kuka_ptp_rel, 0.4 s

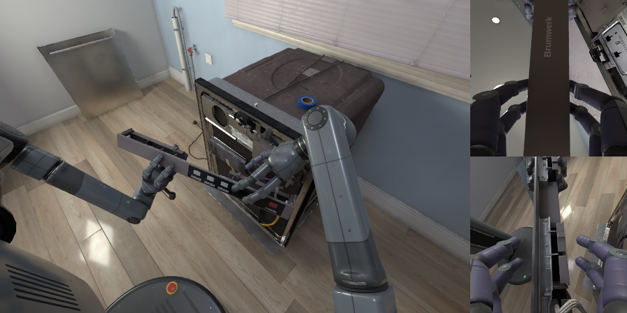R joints 52 19 -48 93 98 -104 49, 534 79 777, -51 48 -72, 85 39 -34, 101, tips 22 -60 176, 22 60 176, -22 61 176, -22 -60 176. L joints -1 72 -65 106 46 103 -67, 426 314 778, 49 -36 80, 85 40 -34, 58, tips 22 38 175, 22 -39 175, -22 -40 175, -22 38 175. Torso joints 440. Camera 261 -153 1286, 46 48 -75, 72 -70 -1

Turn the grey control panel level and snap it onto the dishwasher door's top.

R: PTP_REL {A1 13.09, A2 5.30, A3 -4.98, A4 -4.82, A5 12.40, A6 -0.36, A7 -1.23}
R: GRIP(101.0)
L: PTP_REL {A1 -0.09, A2 1.59, A3 0.15, A4 2.26, A5 1.95, A6 -1.39, A7 1.09}
L: GRIP(43.8)
SET_torso({t1 -1.0})
